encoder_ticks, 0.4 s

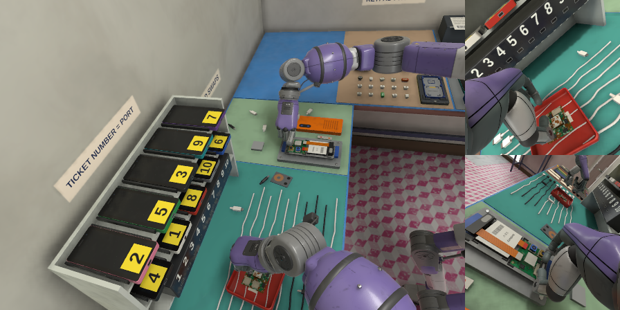R joints 105 43 -71 66 111 -76 -70, 591 -197 33, 0 2 -100, 6 100 2, 6, tips 18 32 107, 18 61 108, 6 44 63, -10 42 56. L joints 116 56 -89 95 67 -54 32, 620 243 62, 0 0 -100, -98 22 0, 12, tips 18 -28 107, 18 -66 108, 6 -44 74, -10 -40 66. Torso joints 336. Base. Camera 500 504 719, 28 -64 -71, -96 -25 -15
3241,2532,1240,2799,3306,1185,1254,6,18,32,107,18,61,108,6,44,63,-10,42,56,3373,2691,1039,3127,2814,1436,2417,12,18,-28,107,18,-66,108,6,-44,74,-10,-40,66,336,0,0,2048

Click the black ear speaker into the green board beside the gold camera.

3235,2535,1241,2803,3304,1192,1254,0,18,37,103,19,53,105,6,44,63,-10,42,56,3373,2691,1039,3127,2814,1436,2416,12,18,-27,106,18,-66,108,6,-44,75,-10,-40,66,336,0,0,2048
